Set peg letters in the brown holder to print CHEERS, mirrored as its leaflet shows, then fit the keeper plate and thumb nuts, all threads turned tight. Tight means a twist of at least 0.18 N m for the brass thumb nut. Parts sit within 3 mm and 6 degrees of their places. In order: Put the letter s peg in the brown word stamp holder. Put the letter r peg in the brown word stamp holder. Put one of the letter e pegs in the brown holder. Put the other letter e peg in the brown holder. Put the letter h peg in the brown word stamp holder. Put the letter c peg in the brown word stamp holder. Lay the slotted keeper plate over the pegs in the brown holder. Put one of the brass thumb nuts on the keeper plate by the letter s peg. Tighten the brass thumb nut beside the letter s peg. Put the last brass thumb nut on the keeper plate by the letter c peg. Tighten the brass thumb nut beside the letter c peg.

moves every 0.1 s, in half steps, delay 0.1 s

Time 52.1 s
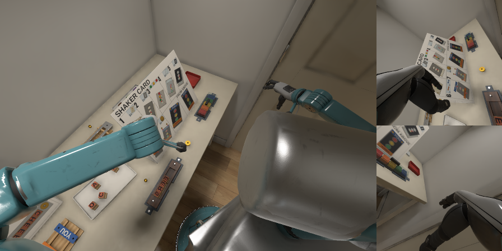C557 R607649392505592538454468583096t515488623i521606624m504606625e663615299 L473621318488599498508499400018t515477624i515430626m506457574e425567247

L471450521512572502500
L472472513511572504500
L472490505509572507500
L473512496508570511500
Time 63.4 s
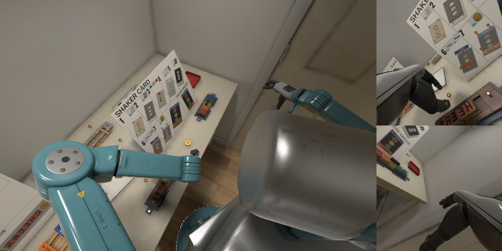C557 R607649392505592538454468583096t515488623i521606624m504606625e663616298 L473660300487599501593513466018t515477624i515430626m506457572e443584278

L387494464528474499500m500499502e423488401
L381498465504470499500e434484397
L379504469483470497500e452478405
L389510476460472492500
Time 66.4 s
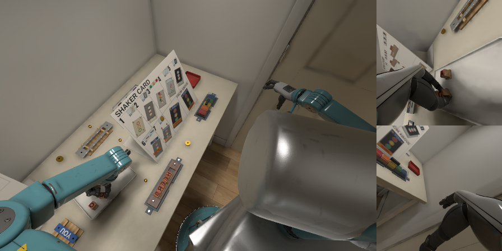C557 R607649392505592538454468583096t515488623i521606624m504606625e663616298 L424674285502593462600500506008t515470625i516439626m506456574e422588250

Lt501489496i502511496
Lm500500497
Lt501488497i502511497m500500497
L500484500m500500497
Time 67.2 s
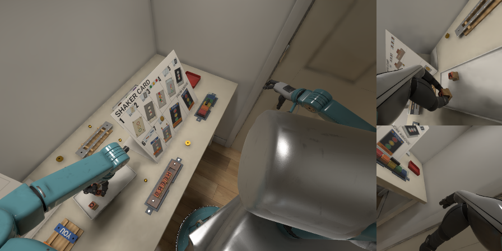C557 R607649392505592538454468583096t515488623i521606624m504606625e663616298 L425664285501593464600499500006t515469624i516439626m507456568e421583247

L523470504520560487500e483486422
L525488506520566489500m500500497e479518412
L525496506521568490500e482538406
L523494506519570493500e491532406
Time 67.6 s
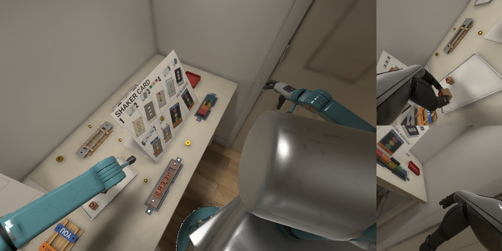C557 R607649392505592538454468583096t515488623i521606624m504606625e663616298 L430658287496597478590494457006t515469624i516439626m507456565e418580231

L523494504517570495500e496526403
L525496504518570499500e502532404
L525496504518570501500e509530407
L523496506517570503500
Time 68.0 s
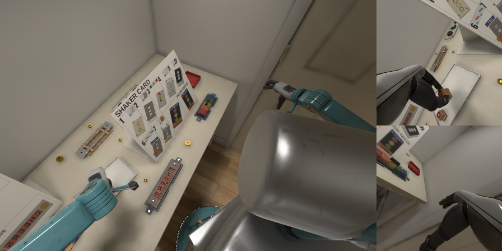C557 R607649392505592538454468583096t515488623i521606624m504606625e663616298 L435657288491599494557500418006t515469624i516439626m507456564e417587212

L525496506515570506500
L527498506513570508500
L527498506512570510500
L528498508508572511500
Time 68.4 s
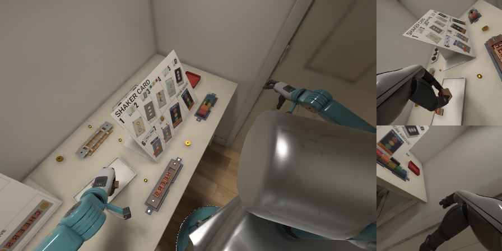C557 R607649392505592538454468583096t515488623i521606624m504606625e663616298 L440656290487599510509511401006t515469624i516439626m507456563e420591197

L528498510506572513500
L530498511505570515500e499502506
L535498513503570516500t502489497m500499499
L536500512501572516500
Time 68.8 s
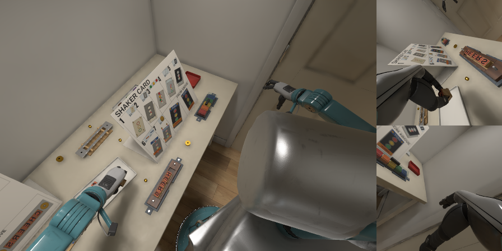C557 R607649392505592538454468583096t515488623i521606624m504606625e663616298 L446655292485597521458513410006t515469624i516439626m507456563e421592195

L537498514501572516500
L541500515499572516500
L543500517497572517500
L545500517495572517500
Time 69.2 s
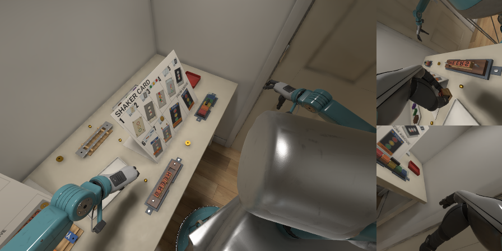C557 R607649392505592538454468583096t515488623i521606624m504606625e663616299 L455655296486595529418505444007t516469624i516439626m507455563e418589204

L547500516494572515500
L550502518496572515500e499486593
L554504521496572513500
L565506526499570508500
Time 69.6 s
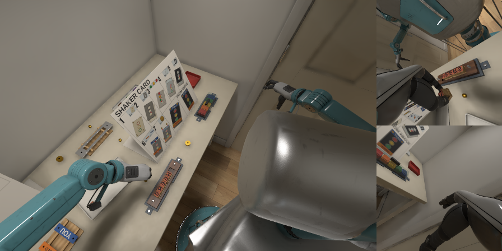C557 R607648392505592538454468583096t515488623i521606624m504606625e663616298 L465655300491595532400493493007t516469624i516439626m507455563e416586222

L580510531502568502500
L587518534505560493500e523522602
L587530534506544485500e527536591
L567540527503526483500
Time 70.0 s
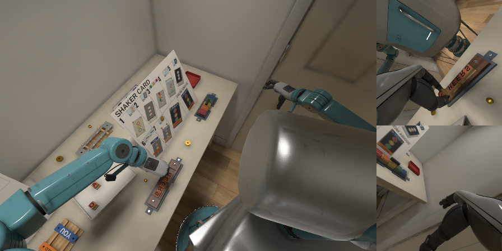C557 R607649392505592538454468583096t515488623i521606624m504606625e663616299 L483658306508594534408494538007t516469624i516439626m507455563e420588244

L537542514502512489500
L513536504
L502526502
L500516502
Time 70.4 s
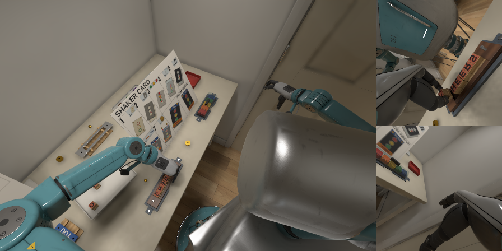C557 R607648392505592538454468583096t515488623i521606624m504606625e663616299 L490666309517593534411499546007t516469624i516439626m507455563e423596253

L500508500
hold
hold
hold
hold
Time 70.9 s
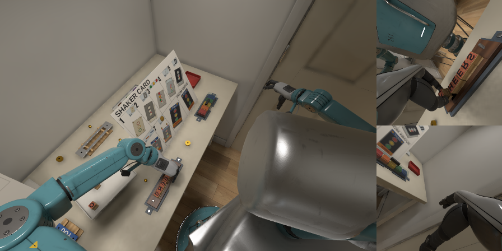C557 R607649392505592538454468583096t515488623i521606624m504606625e663616298 L490668309516593534411499545007t516469624i516439626m507455563e423598253

L500500500
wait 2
L498502498497502494500
L493504497493502485500
L489504498490500477500
L487504496488498476500
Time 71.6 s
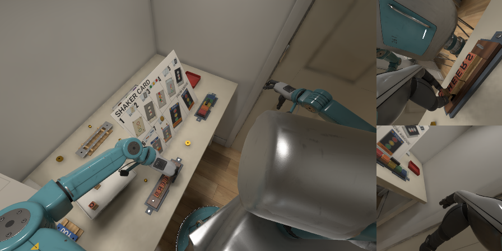C557 R607649392505592538454468583096t515488623i521606624m504606625e663616298 L490668309523592531412507546007t516469624i516439626m507455563e423600252

L491506495491498481500
L495508497e502508500
L498508500
L498504502
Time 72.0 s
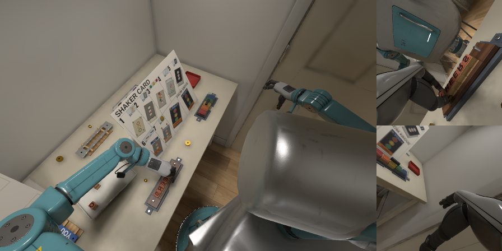C557 R607649392505592538454468583096t515488623i521606624m504606625e663616298 L488669308533591526412519545007t516469624i516439626m507455563e423605250

L500504500501500508500
L506504497507500519500
L507504495512502522500
L508506497511502516500
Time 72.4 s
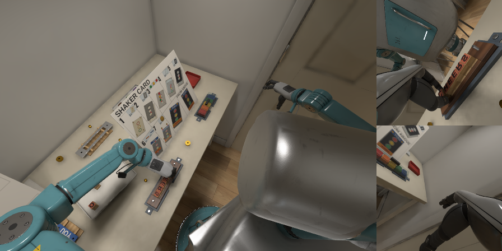C557 R607649392505592538454468583096t515488623i521606624m504606625e663616298 L489670308525592529411510545007t516469624i516439626m507455563e423603251

L504508497506500509500
L502508498
hold
L500502500
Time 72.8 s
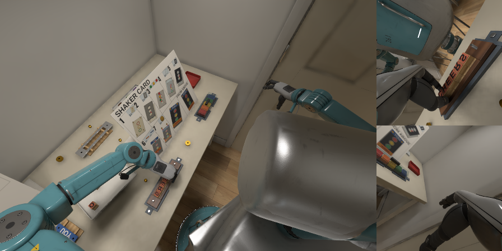C557 R607649392505592538454468583096t515488623i521606624m504606625e663616298 L489672308519592533411502546007t516469624i516439626m507455563e423601251

Lt503489497
hold
hold
Lt501494499i500506498
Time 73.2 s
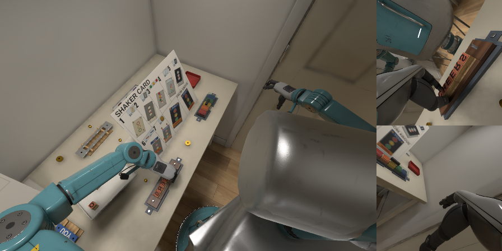C557 R607649392505592538454468583096t515488623i521606624m504606625e663616298 L489672308519592533411502546007t516469624i516439626m507455563e423601251

L500500500t499500500i500501500
Lt500501500i500499500
Lt500502500i500498500
Lt500502500i500498500
L500498500t500503500i500497500
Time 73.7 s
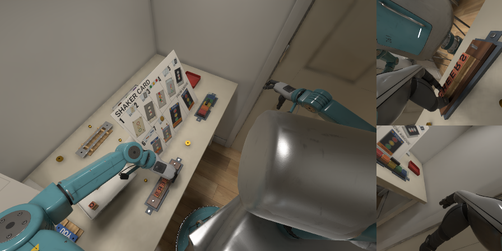C557 R607649392505592538454468583096t515488623i521606624m504606625e663616298 L489672308520592533411503546010t515471624i516437626m507455563e423601251

L502478500t500507500i500493500m500501504
L502456500t500505500e495472497
L500448500t500503500i499496500m500500506e495466497
L498454500m500500506
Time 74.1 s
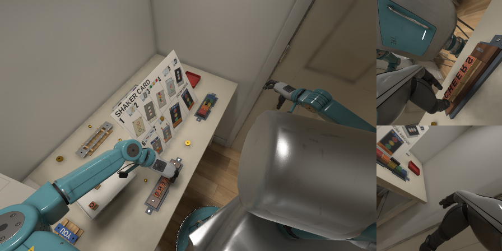C557 R607649392505592538454468583096t515488623i521606624m504606625e663616298 L489666308520592533411503546018t515476624i516431626m507456566e422598251

L500472500m500500506
L500490500m500501504
Lm499501503
Lt500499500
hold
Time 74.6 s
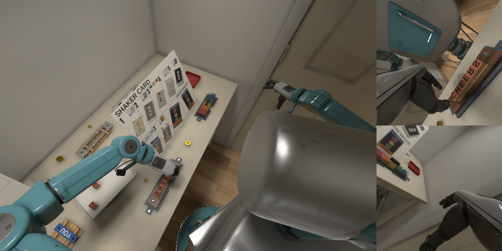C557 R607649392505592538454468583096t515488623i521606624m504606625e663616298 L489661308520592533411503546018t515477624i515430626m506457574e422595250

Lt500501500i500498500m500500501
Lt500508501i501490501m500501510
Lt500521502i502480502m499488533
Lt501527500i502471499m498458547
Lt500528497i505476497m498444539
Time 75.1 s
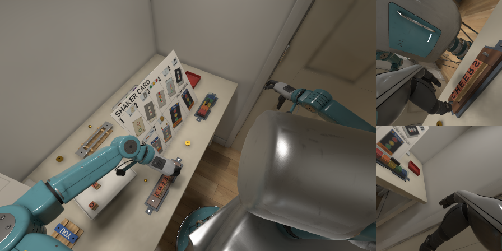C557 R607649392505592538454468583096t515488623i521606624m504606625e663616298 L489661308520592533411503546040t515489626i516415628m505454597e422595250

Li504485497m499455518
Li503493498m500475502
Lm500487499
hold
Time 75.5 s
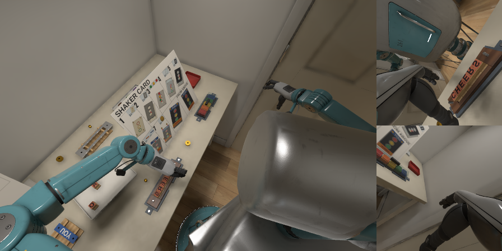C557 R607649392505592538454468583096t515488623i521606624m504606625e663616298 L489661307520592533411503546096t515512623i521395624m504400625e422595250

hold
hold
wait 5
L482480503498484500500t500490501i500509501m500505500
L464460504496464499500t500485501i500514501m500511500
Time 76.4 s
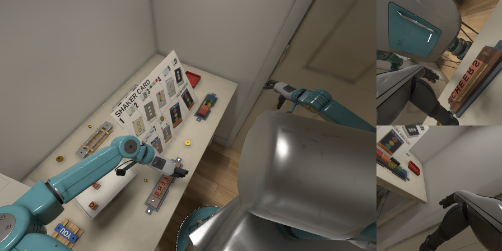C557 R607649392505592538454468583096t515488623i521606624m504606625e663616298 L489661308520592533411503546096t515512623i521394624m504394625e422595250

L446440505493448497500t500484501i500515501m500513500
L436430507493438495500t500487500i500512500m500512500e482456426
L428422508495432495500t500493500i500505500m500512500e487450419
L426422508499430494500t500494500i500505500m500505500e490458413
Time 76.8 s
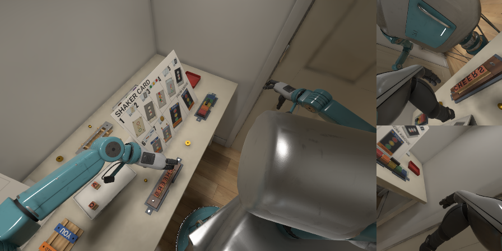C557 R607649392505592538454468583096t515488623i521606624m504606625e663616298 L478649309510594534401506513071t515495624i521411625m504407625e418588238

L424426509501428492500t500497500i500504500m500505500e497464419
L420434509501428492500t500496500i500502500m501500500
L416442510503430491500t500493500i500504500m500502500
L412458508505430491500t500500501i500501500m500501500
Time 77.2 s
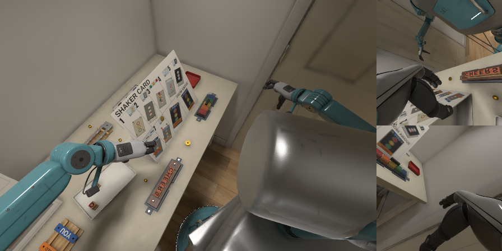C557 R607648392505592538454468583096t515488623i521606624m504606625e663616298 L462634311496594535408511461059t515489624i521416625m504415625e417580221

L402472510506428489500t500502500m500502500
L396486509506428487500m500502500e507498454
L390504510506430487500e504502465
L384520511506430487500e499520482
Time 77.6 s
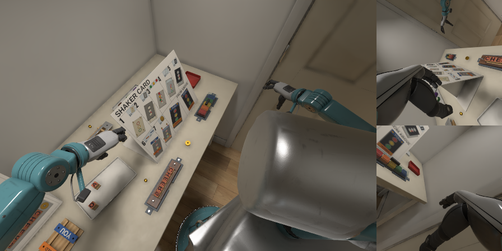C557 R607649392505592538454468583096t515488623i521606624m504606625e663616298 L441627313486593534441519422057t515489624i521417625m504416625e418579209

L380536512506432487500e497524492
L378550512506436487500
L383562513506440487500
L387570515504442487500
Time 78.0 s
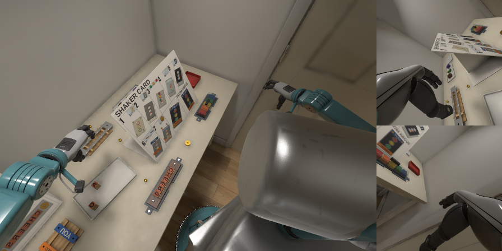C557 R607649392505592538454468583096t515488623i521606624m504606625e663616298 L416634315480593529486527405057t515489624i521417625m504417625e418583207

L392572522502438486500
L398574531501434484500
L418570544499432482500
L447564558497432480500
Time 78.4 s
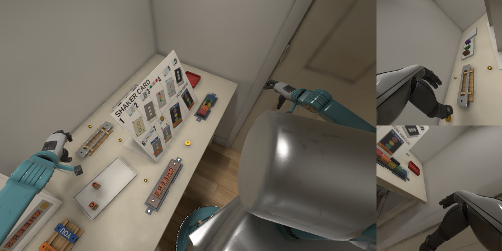C557 R607649392505592538454468583096t515488623i521606624m504606625e663616299 L393648319480595522532528409057t515489624i521417625m504417625e416589217

L491550579492434477500e516520633
L530540592489436473500e533510649
L555532596486444476500
L563530585484452478500
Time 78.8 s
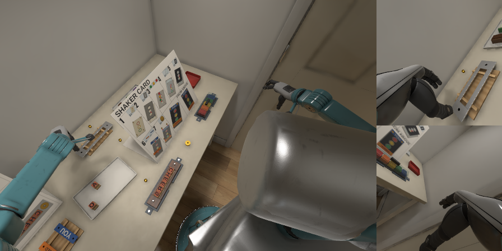C557 R607648392505592538454468583096t515488623i521606624m504606625e663616299 L389659334490599510574514434057t515489624i521417625m504417625e419593243

L548536555489470486500
L527538528495486493500
L510532509
L505520505498498500500
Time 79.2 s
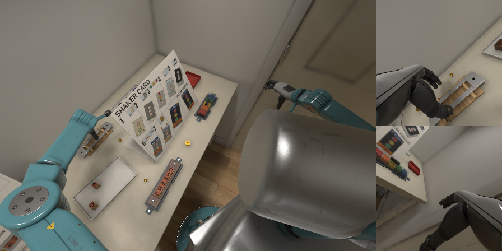C557 R607649392505592538454468583096t515488623i521606624m504606625e663616299 L398666345500600501588501453057t515489624i521417625m504417625e429598263

L503510504
L502506502500500500500
hold
hold
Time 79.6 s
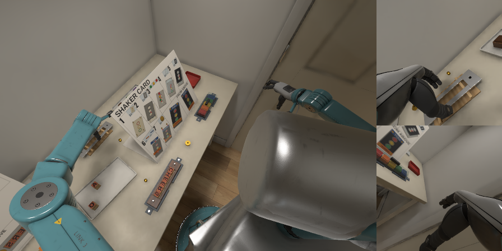C557 R607649392505592538454468583096t515488623i521606624m504606625e663616299 L399669346500600500589500454057t515489624i521417625m504417625e430600265

hold
L500508500
L500516500
L500522502
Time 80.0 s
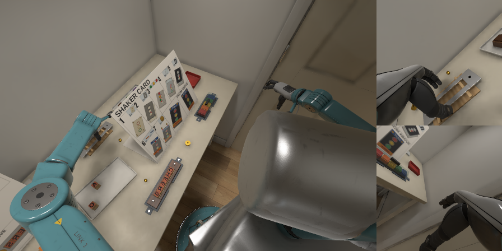C557 R607649392505592538454468583096t515488623i521606624m504606625e663616298 L399670346500600500589500454057t515489624i521417625m504417625e430600265

L500522502
L500520500
L500518500t500497500i500503500m500503500
L500514500t500494500i500505500m500505500
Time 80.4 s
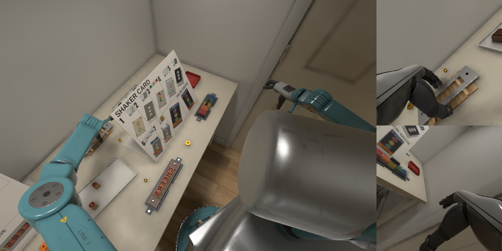C557 R607649392505592538454468583096t515488623i521606624m504606625e663616298 L399674346500600500589500454057t515489624i521417625m504417625e431603265

L500510500m500505500
Lt500495500i500505500m500505500
Lt500496500i500505500m500505500
Lt500496500i500505500m500505500
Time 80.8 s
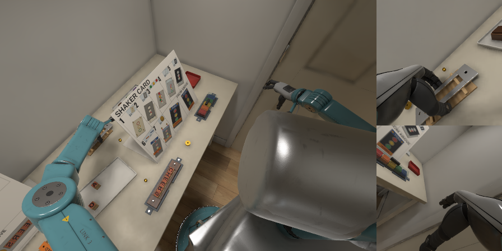C557 R607649392505592538454468583096t515488623i521606624m504606625e663616298 L399676346500600500589500454045t515483624i521423625m504423625e432604266

Lt500496500i500505500m500505500
Lt501500500i501500500m500501500
Lt501493499i500504499m500501499
Lt501486498i500508499m500503499
Lt501481496i500511497m500505498
Li500511498m500506499
L500484500t501482496i500513497m500508498
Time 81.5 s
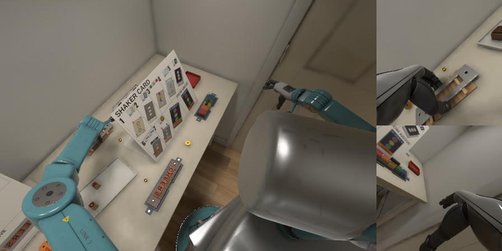C557 R607649392505592538454468583096t515488623i521606624m504606625e663616299 L399676346500600500589500454039t515481624i521427625m504426625e432604266

L500454500e491468493
L495420495500506500500e478450479
L487398482500516502500e466440455
L469394459503532504500e452442421
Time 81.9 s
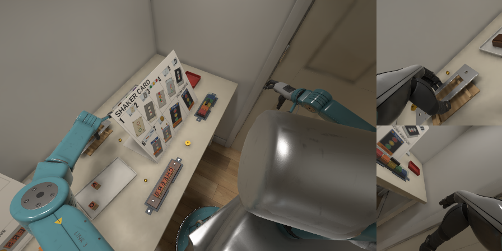C557 R607649392505592538454468583096t515488623i521606624m504606625e663616298 L399667346500600500588501452039t515481624i522427625m504427625e429598264

L451402435503550504500e447452389
L450416421505564505500e452464372
L466424418506570509500e464480370
L493428420506572511500e478484378
